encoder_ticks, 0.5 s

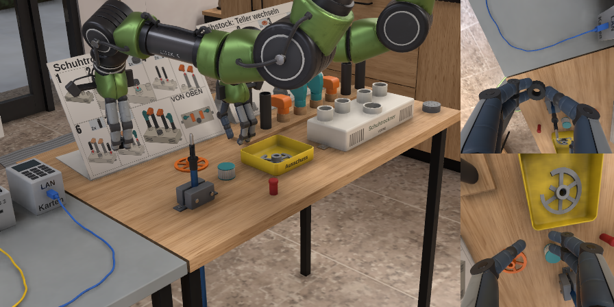R joints 5 1 84 -22 -54 -142, 506 -291 78, -5 3 -100, -81 58 6, 35, tips 0 -27 145, 12 26 146, -12 26 146. L joints -12 25 73 23 -72 137, 638 69 206, -5 7 -100, 60 -80 -9, 18, tips 0 19 144, 12 -16 146, -12 -17 146. Torso joints 808. Base. Camera 90 1125 685, 27 -87 -41, -96 -27 -5
2109,2054,3006,1799,1434,435,35,0,-27,145,12,26,146,-12,26,146,1912,2330,2882,2313,1234,3602,18,0,19,144,12,-16,146,-12,-17,146,808,0,0,2048

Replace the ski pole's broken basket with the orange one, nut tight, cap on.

2055,2249,2744,1778,1506,467,36,0,-27,146,12,26,147,-12,26,146,1912,2328,2886,2313,1232,3603,3,0,-3,135,12,2,138,-12,7,135,808,0,0,2048
